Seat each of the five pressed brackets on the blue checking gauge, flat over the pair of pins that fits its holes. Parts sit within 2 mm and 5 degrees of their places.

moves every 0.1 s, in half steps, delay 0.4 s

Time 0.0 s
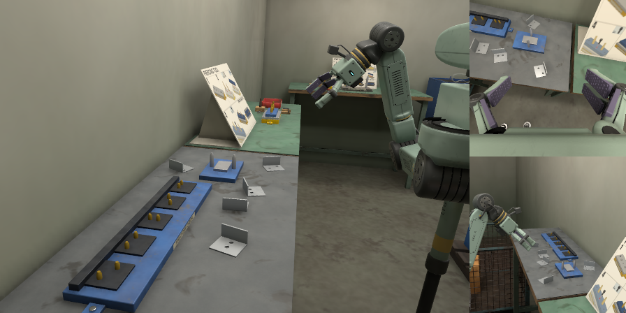C519 R558538500432572511505490599120e636577504

hold
R498500499
R491496502499502502500
R480492505498506506500e498494501
R466486509499508510500e502488501
R454478516498512514500e499482502
R443474519497514518500e501482502
R430468522498518522500e499480504
R422462526499520525500e495476505
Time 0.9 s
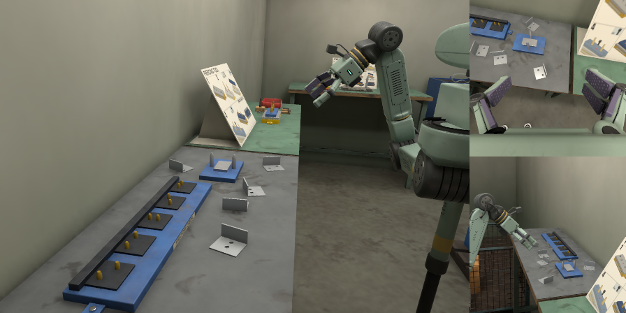C519 R556538501431571511507491599120e635576504

R413456530502520530500e499474504
R408454533503518534500e499470502
R404450534504518538500e499470502
R405446530506516539500e499464502
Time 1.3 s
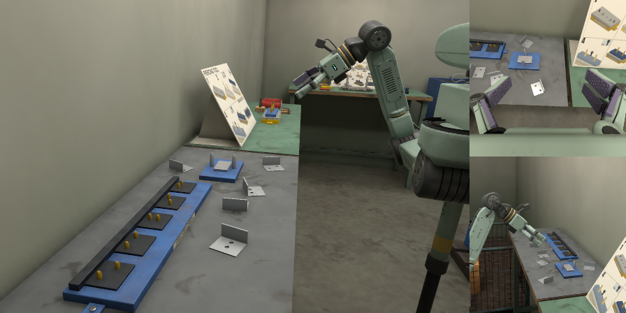C519 R545532505424563518518494598120e635572505

R406446524510512540500e498464501
R406444518513506543500e496466501
R409450508515500542500e498464499
R414458495518492538500e501464498
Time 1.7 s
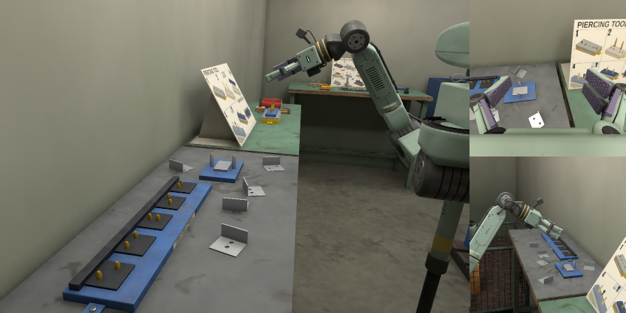C519 R526523511416545529532499595120e634565506

R420466480519486536500e497462497
R426478467520480533500e495464496
R432492452522472527500e497460495
R441510442522466518500e495464495
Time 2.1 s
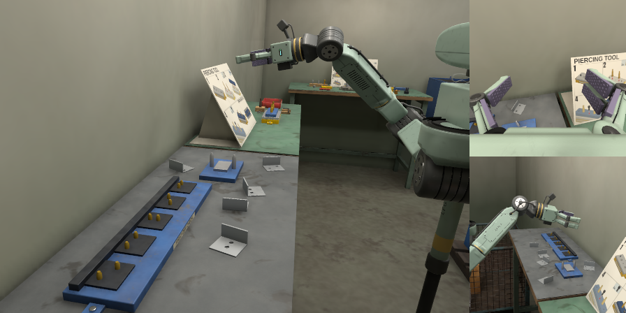C519 R506512515409518536537501593120e633556506

R450528434520462510500e498460493
R461548431520460503500e496464493
R474562430518460497500e498464491
R485576434515460492500e498466491
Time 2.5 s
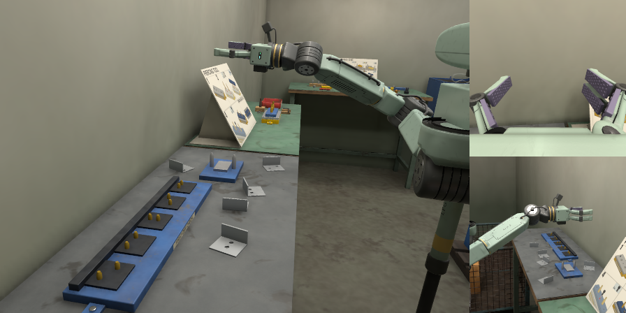C519 R490507509403493524525494597120e632547505

R494584438512460485500e496464491
R505588445510462480500
R513592454509464475500
R518584464508470477500e498472491
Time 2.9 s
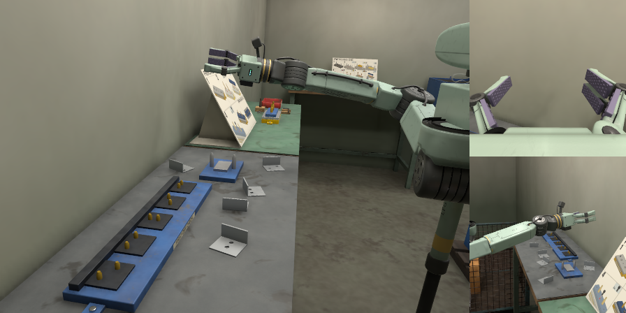C519 R481516496401488496498481598120e631540504

R523574471506476479500
R523562477503480480500
R521550485502484484500
R515538492504488487500
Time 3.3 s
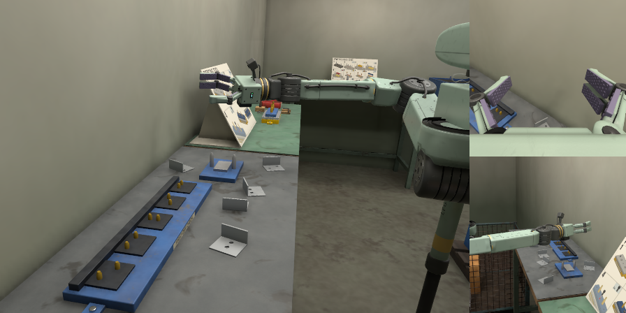C519 R482534484405502469469476592120e630533502

R510522494e499494498
R503506497501498496500
hold
hold
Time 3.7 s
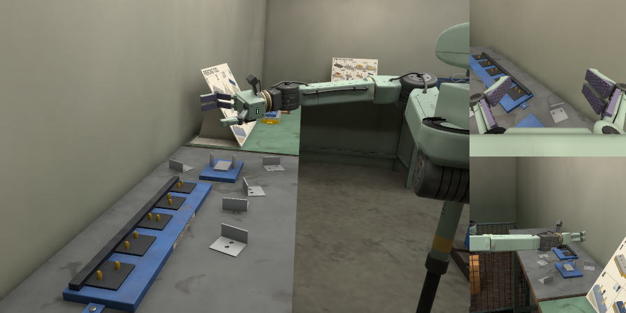C519 R486547479412515455453479586120e630529500

R500500500
hold
Re502524509
Re504544516
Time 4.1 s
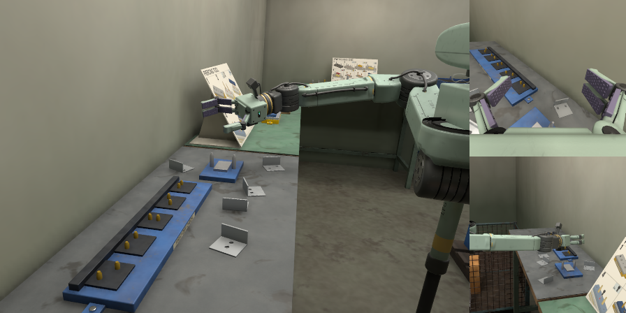C519 R488550478414519453450479584120e630528500

Re502552517
Re500550515
Re500556515
Re501554513
Re497556512
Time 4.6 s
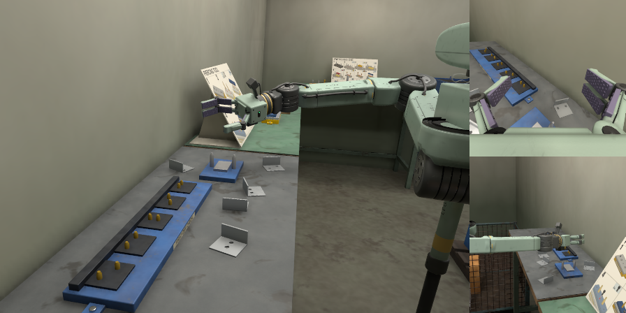C519 R487550478414519453450479584120e630533502

Re493556511
Re491564510
R500500500500500500460e492566508
R491506504501498496460e479544507
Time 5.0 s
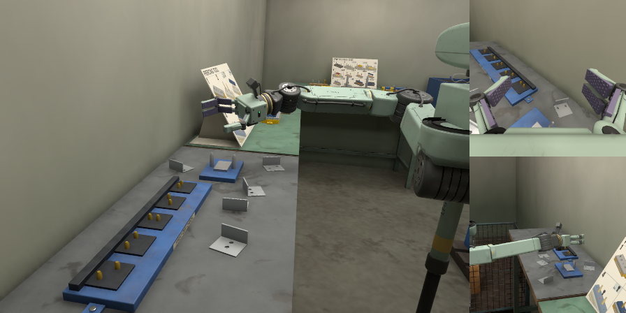C519 R488550478414519453450479584120e631544505

R475510508502494492460e461502506
R461516512505490483460e440474506
R455520514507486475464e424458504
R452522516510484470500e415450499
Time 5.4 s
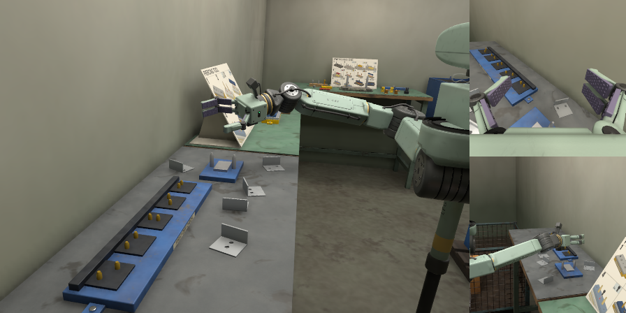C519 R488550478414519453450479584120e629557507

R452524516512486470500
R452524516512486470500
R455528514515486469500
R456534515517488469500
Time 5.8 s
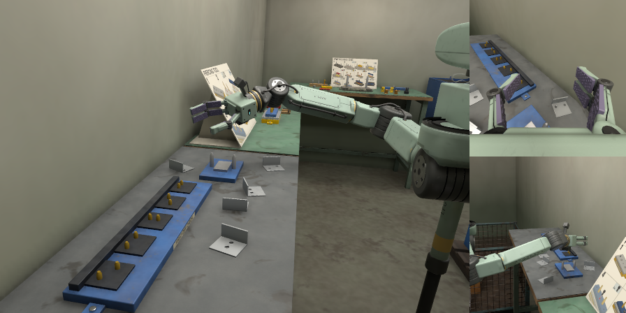C519 R481553481420530448442483580091e618554508

R459536514516488471500
R463540513516488471500
R468544512518488474500
R479544509516492480500
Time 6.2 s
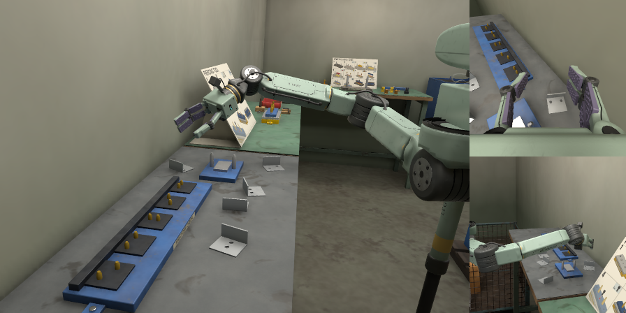C519 R471559484435551443430491571073e598545506

R488540505512494485500
R493530502508498492500
R498518499
R500506500
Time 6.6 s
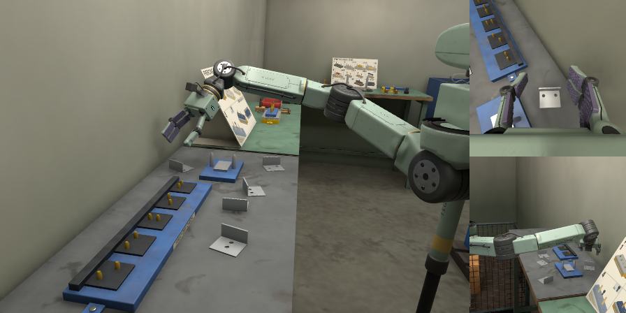C519 R463567487453569445423498564073e578540499

R501500502500500500500
R500500500
hold
hold
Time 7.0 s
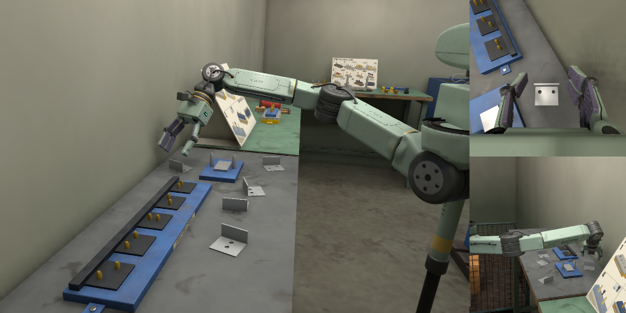C519 R461573487460575448421500561073e573540496

R502510501
R502524501500500500496
R502534499500498500500
R502534499
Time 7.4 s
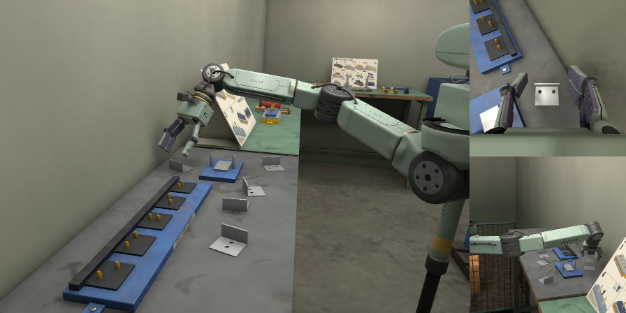C519 R461574487460575448421500561073e573540496

R500530500
R500522500
R501514498
hold
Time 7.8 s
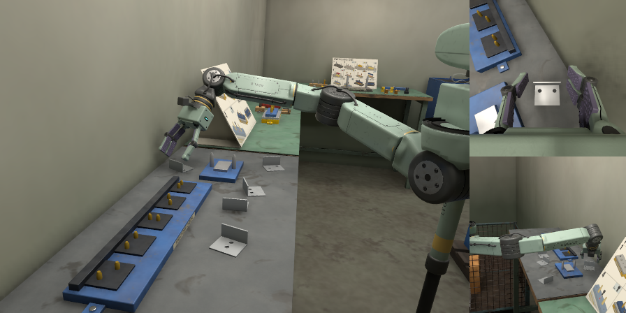C519 R462578487460575448421500561069e573542497

hold
R500500500500500500477
hold
hold
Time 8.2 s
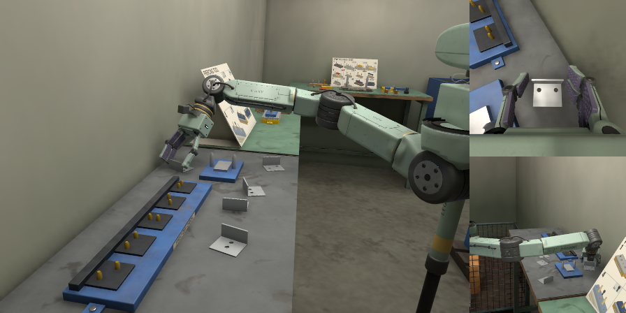C519 R462583487460575448421500561069e574545498

hold
hold
hold
hold
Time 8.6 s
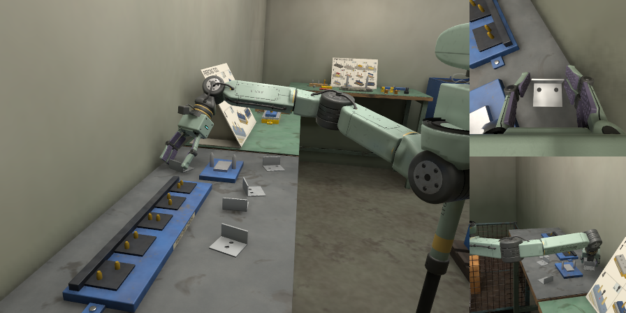C519 R462583487460575448421500561060e574545498

hold
R501482498
R500460494500502500500
R497442472500508500500e512456495
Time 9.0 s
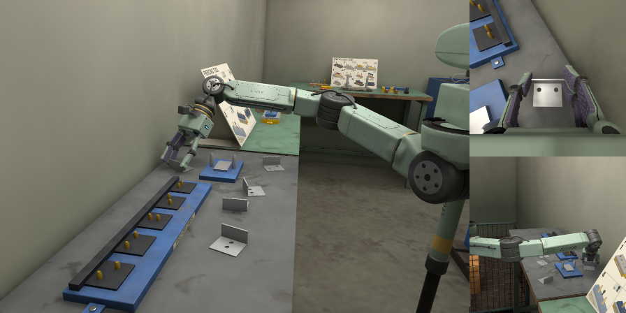C519 R462583487460575448421500561055e574545498

R495438445500516500500
R494454417502526501500
R492476400500534500500
R493492390500538500500e529454493
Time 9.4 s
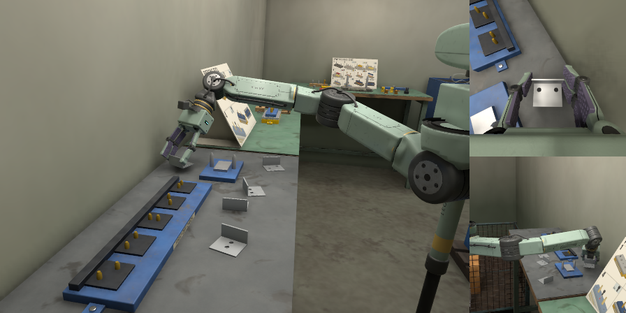C519 R462578486459575448421500562055e574543498

R493496388498536499500e513468491
R492498386498536501500e499474487
R492498388499536502500e483472481
R492498386500538500500e469468471
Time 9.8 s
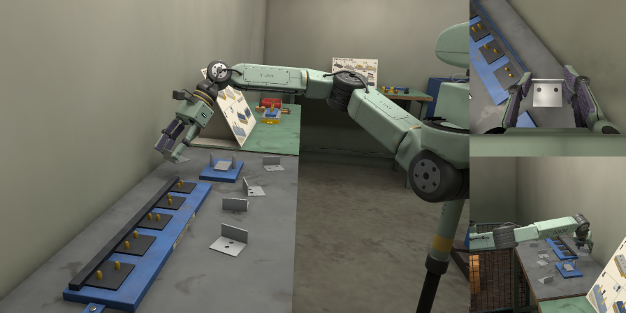C519 R460570468450576458436500576055e580531497

R492496388500538500500e456470463
R492500388498538499500e443480459
R492498388498538499500e429496456
R492498388500538500500e416510450
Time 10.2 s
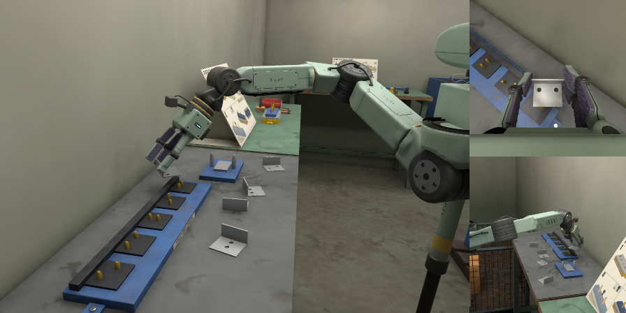C519 R458570444440575473458499591055e580524494

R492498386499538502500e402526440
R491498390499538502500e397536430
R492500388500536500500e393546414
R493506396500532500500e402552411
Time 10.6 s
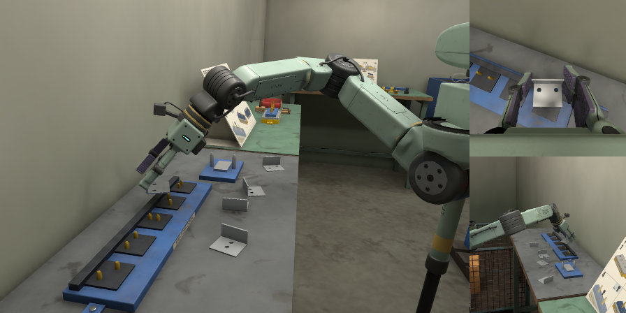C519 R457569421435576489484500599055e569520485

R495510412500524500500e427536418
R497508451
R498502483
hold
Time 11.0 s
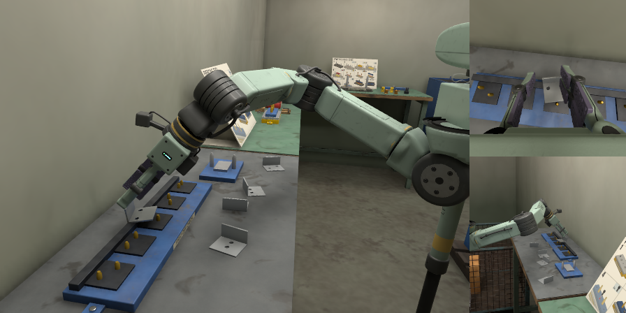C519 R455569397435575507510500600046e547527471

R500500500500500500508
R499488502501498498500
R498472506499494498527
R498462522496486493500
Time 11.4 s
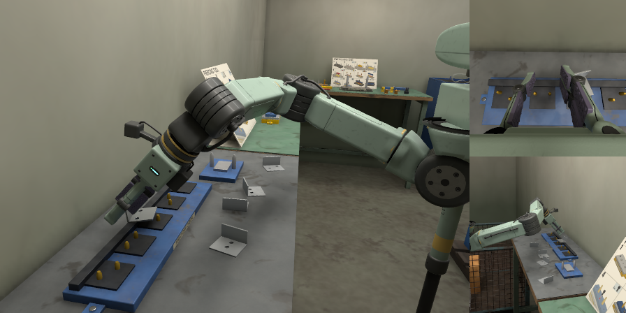C519 R454570388435575512518500598046e538531459

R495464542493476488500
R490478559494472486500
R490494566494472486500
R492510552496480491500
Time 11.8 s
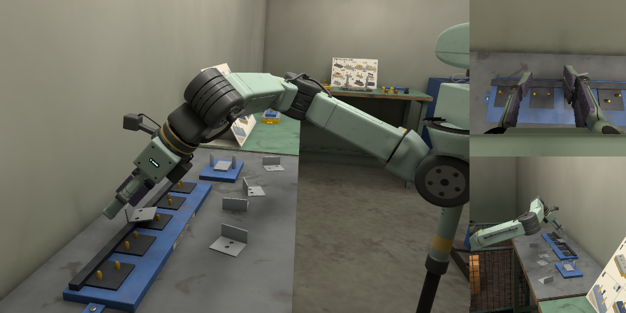C519 R454567389436576510515500599060e538530460

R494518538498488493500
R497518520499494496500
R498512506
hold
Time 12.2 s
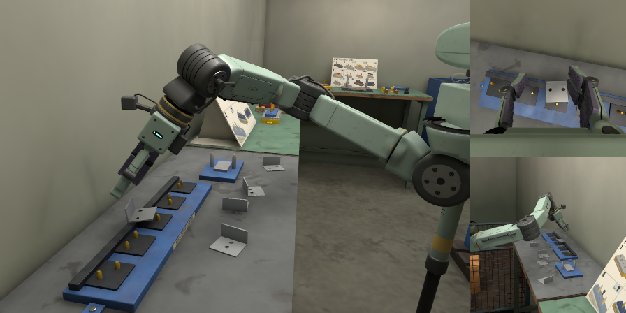C519 R452563401443582495496504600073e544533469

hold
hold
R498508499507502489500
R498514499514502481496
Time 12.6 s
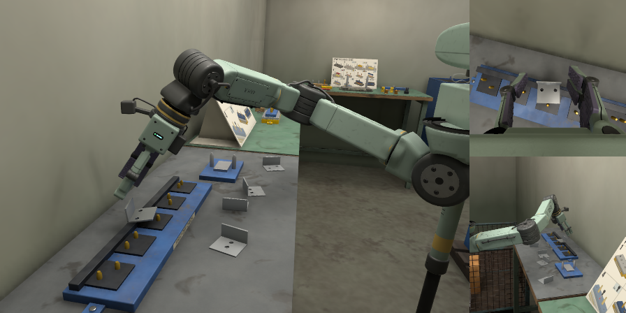C519 R452566404446584492492505600073e545537473

R497522497514502481500
R499528498510502486500
R500534500
R500532500503500497500
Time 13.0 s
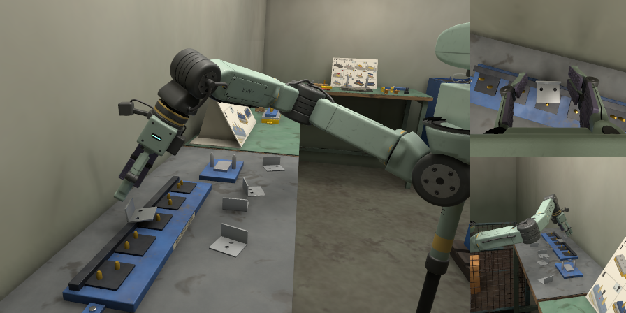C519 R452567404450586495493502600073e544536472

R499526502
R500518500
hold
hold
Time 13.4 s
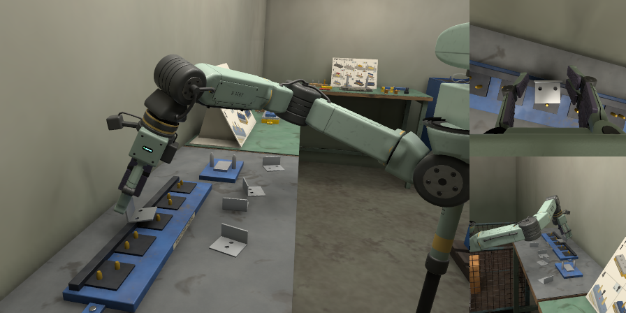C519 R451573404457590501494496600069e540535466

hold
R500500500500500500477
hold
hold
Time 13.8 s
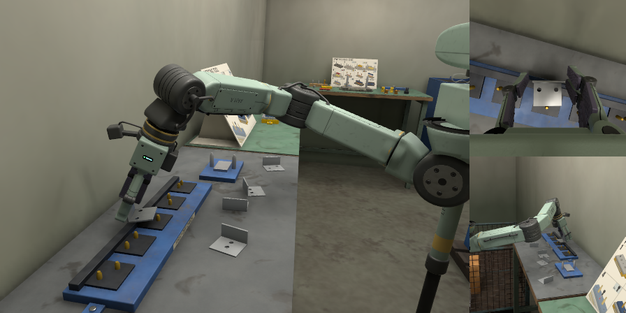C519 R451576404458591501494496600069e540537466

hold
R500502500
hold
hold
hold
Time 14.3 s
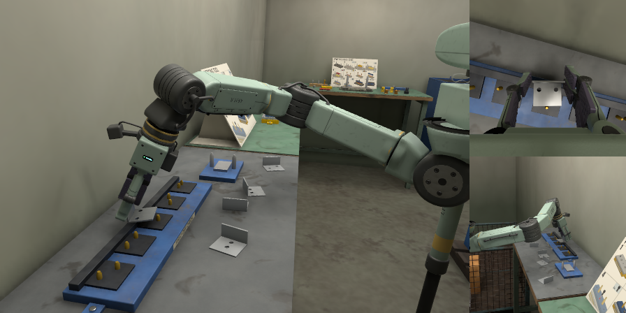C519 R451576404457591501494496600056e540537466

hold
hold
R499484496499502502500
R501466488499506504500
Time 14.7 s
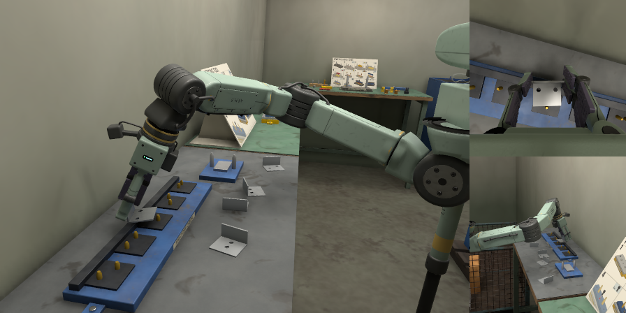C519 R451576404457590501494496600055e540537466

R504460464497514510500
R508470442498524514500
R508486427497530518500
R507500429499530518500
R507516446498522514500
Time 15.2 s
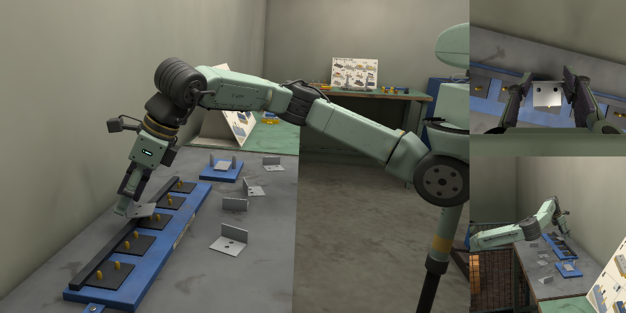C519 R451572402456590502497497600055e540535466

R506524464
R502520484499504502500
R501510496
R500504500
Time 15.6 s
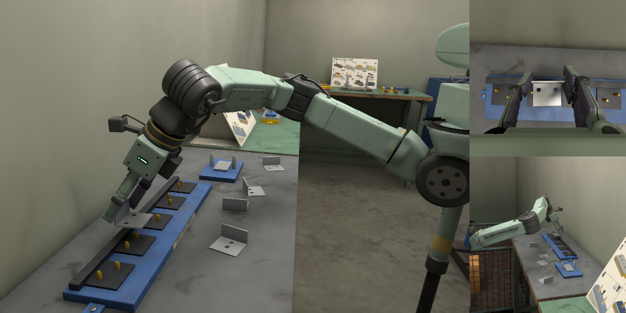C519 R453570388446584511517499598055e537531457

hold
R500500500
hold
hold
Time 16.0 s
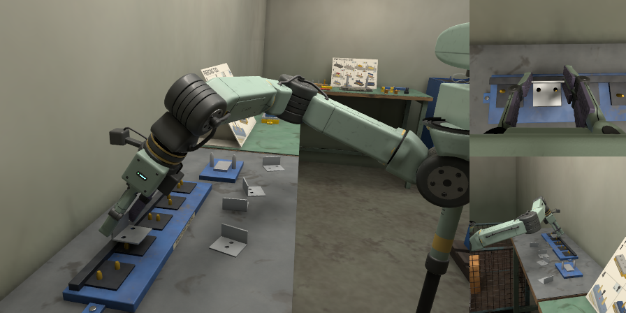C519 R453573385445583512521499598055e535531454

R503500503
R507502504
R506506502
R502510501
R500512500
R500510500
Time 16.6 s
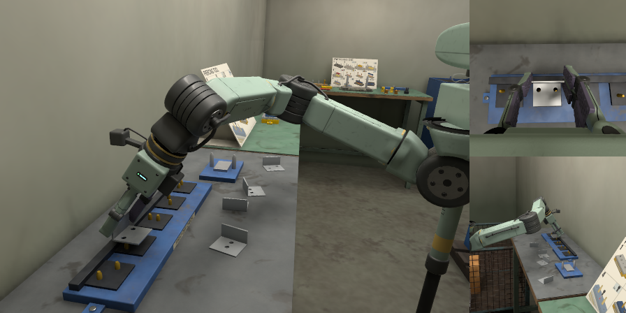C519 R454574385445583512521499598055e535531454

R500510500
R500512500
R500510500
R500508500
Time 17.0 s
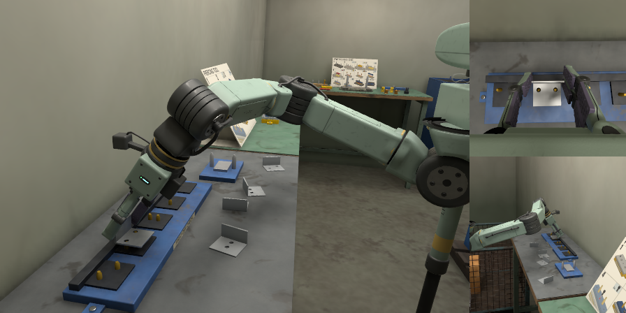C519 R454575385445583512521499598055e535532455

R500508500
R500510500
R500500500
hold
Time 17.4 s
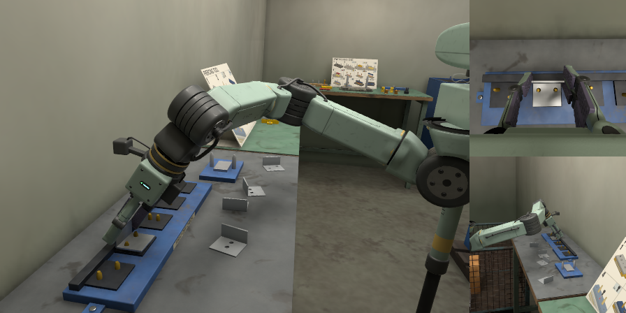C519 R454577385445583512520499598055e535533455

hold
hold
hold
hold
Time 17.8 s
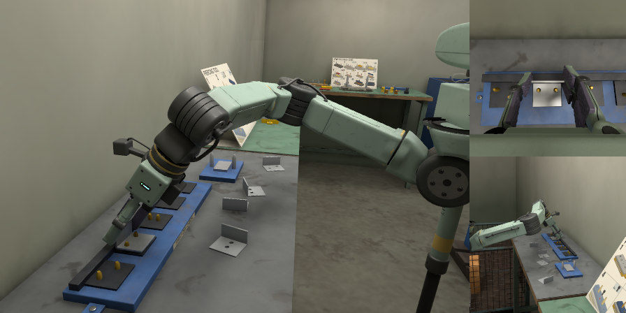C519 R454578385445583512520499598055e535533455

R500500500500500500511
hold
hold
hold
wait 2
